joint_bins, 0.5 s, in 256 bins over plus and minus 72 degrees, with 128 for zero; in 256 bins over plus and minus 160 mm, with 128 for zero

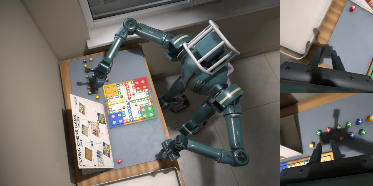R joints 114 57 -120 88 -98 67 59, 573 -398 94, 37 -18 -91, -44 -90 0, 29. L joints 88 58 -81 112 -105 78 44, 510 233 111, 42 -9 -90, -18 -98 1, 32. Torso joints 248. Base. Camera 734 369 1576, -22 -33 -92, -81 59 -2

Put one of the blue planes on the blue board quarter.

122 127 126 125 125 123 135 67 128 128 128 128 128 128 128 74 128 128 128 128
